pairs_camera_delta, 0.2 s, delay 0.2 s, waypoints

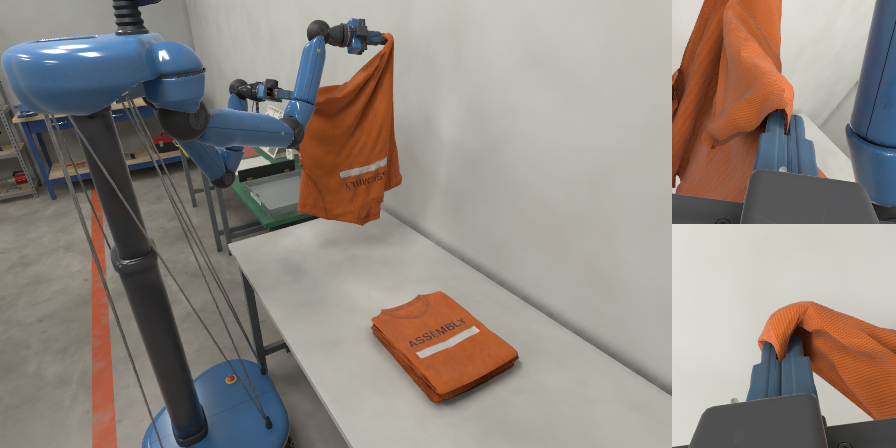R 155 -603 1346, 93 -8 36, 8 100 2, 5. L -140 -442 1423, 93 19 -31, -34 15 -93, 3. Base. Camera 902, -5 -88 -46

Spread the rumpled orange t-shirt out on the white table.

R: position x=+11 y=-4 z=+8 rotation rx=+5.4 ry=-0.2 rz=+2.9 grip=-5 | L: position x=-8 y=-25 z=-1 rotation rx=+6.3 ry=-0.1 rz=+1.2 grip=-3 | base forward=+0 left=+0 turn_left=+0.0
